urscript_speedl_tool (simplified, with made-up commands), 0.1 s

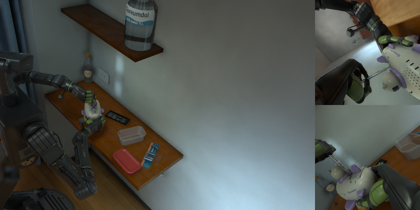R -221 1190 1301, -30 20 93, 95 1 31, 73, tips 15 3 125, 21 93 125, 3 90 125, -12 85 121, -28 104 102. L -210 1045 1313, 89 23 40, -40 -7 91, 0, tips 16 -39 105, 19 -56 107, 7 -46 62, -10 -44 56, -22 -42 50. Base. Camera 1271, 9 62 78, 99 -14 0

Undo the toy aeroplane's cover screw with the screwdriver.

right: speedl(in_tool([0.000, 0.000, 0.000, 0.00, 0.00, 0.00]), a=5)
right: rq_move(100)
right: set_thumb([0.000, 0.000, 0.000])
right: set_index([0.000, 0.000, 0.000])
right: set_middle([0.000, 0.000, 0.000])
right: set_ring([0.000, 0.000, 0.000])
right: set_little([0.000, 0.000, 0.000])
left: speedl(in_tool([0.001, 0.014, 0.008, -1.11, 0.10, -0.23]), a=5)
left: rq_move(254)
left: set_thumb([0.000, 0.000, 0.000])
left: set_index([0.000, 0.000, 0.000])
left: set_middle([0.000, 0.000, 0.000])
left: set_ring([0.000, 0.000, 0.000])
left: set_little([0.000, 0.000, 0.000])
set_base([0.000, 0.000, 0.00])
